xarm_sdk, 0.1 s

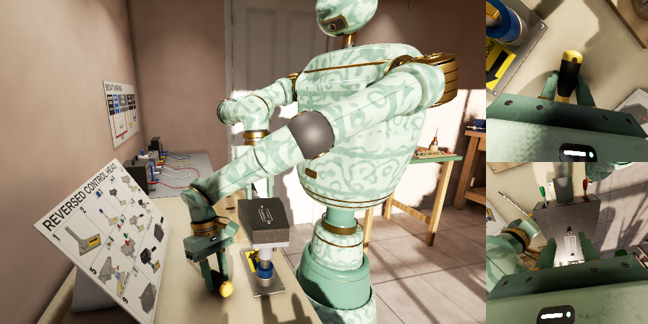R 386 102 214, 4 21 -98, -98 18 0, 44. L 514 131 19, -8 28 -96, 95 31 1, 33. Base. Camera 635 599 455, -37 -89 -28, -92 38 -1
right.set_servo_cartesian([386.4, 102.4, 213.6, 180.0, 12.2, -100.1])
right.set_gripper_position(338)
left.set_servo_cartesian([513.8, 131.4, 19.3, 179.6, -16.9, 108.0])
left.set_gripper_position(252)
base.move(0.0, 0.0, 0.0)

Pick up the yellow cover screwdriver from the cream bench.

right.set_servo_cartesian([386.2, 102.9, 213.7, 180.0, 12.1, -100.1])
left.set_servo_cartesian([521.6, 150.0, 54.4, 179.8, -16.9, 108.1])
left.set_gripper_position(175)
